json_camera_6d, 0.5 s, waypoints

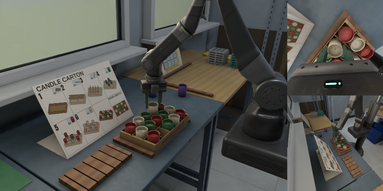R 43 45 1178, -1 91 41, 98 -6 16, 49. Base. Camera 625, 1 -91 -41
{"arm": {"position": [0.043, 0.045, 1.178], "rotation": [-0.175, -0.410, 0.895, 0.985, -0.063, 0.164], "gripper": 0.049}, "base": [0.000, 0.000, 0.000]}

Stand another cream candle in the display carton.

{"arm": {"position": [0.043, 0.070, 1.189], "rotation": [-0.186, -0.411, 0.893, 0.983, -0.076, 0.169], "gripper": 0.040}, "base": [0.000, 0.000, 0.000]}
